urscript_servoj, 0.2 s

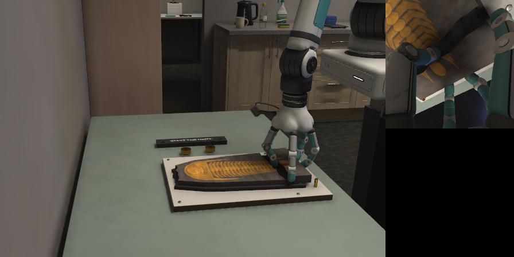R joints -34 30 130 0 20 -146, 378 220 895, -1 0 -100, -100 0 1, 54, tips 0 -36 147, 89 -29 145, 20 27 146, -21 27 147, -89 -29 145. Torso joints 762. Base. Camera 778 1144 1332, -15 -93 -34, -99 16 1
servoj([-0.6013, 0.5271, 2.2667, 0.0069, 0.3527, -2.5438])
rq_move(168)
set_thumb([0.000, -0.036, 0.147])
set_index([0.089, -0.029, 0.145])
set_middle([0.020, 0.027, 0.146])
set_ring([-0.021, 0.027, 0.147])
set_little([-0.089, -0.029, 0.145])
set_torso([0.762])
set_base([0.000, 0.000, 0.0000])

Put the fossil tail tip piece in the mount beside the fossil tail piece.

servoj([-0.5982, 0.5409, 2.2710, 0.0162, 0.3240, -2.5645])
rq_move(192)
set_thumb([0.000, -0.018, 0.140])
set_middle([0.018, 0.015, 0.142])
set_ring([-0.018, 0.013, 0.142])
set_little([-0.089, -0.029, 0.146])
